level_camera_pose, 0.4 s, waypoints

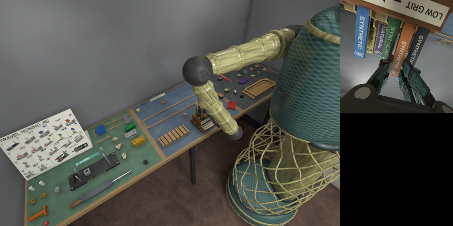R 160 796 808, -52 -5 85, -86 0 -52, 24. Base. Camera 954, -8 71 70, 99 11 0
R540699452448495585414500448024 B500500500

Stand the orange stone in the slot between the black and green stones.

R540701452448496585414500448016
